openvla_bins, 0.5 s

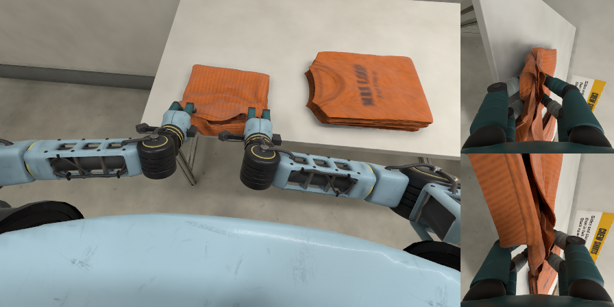R 73 -94 583, 9 -54 84, 5 -84 -54, 3, tips 19 -8 132, 19 11 132, -19 8 132, -19 -9 133. L -121 -113 589, 8 -54 84, 6 -84 -54, 2, tips 19 5 131, 19 -13 132, -19 -11 133, -19 7 132. Base. Head 6 66. Camera 1390, 0 -41 -91

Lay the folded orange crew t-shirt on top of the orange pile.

130 98 98 84 124 130 0 128 128 128 128 128 128 128 128 128 128 128 128 130 98 98 83 123 129 0 128 128 128 128 128 128 128 128 128 128 128 128 128 128 128 128 128
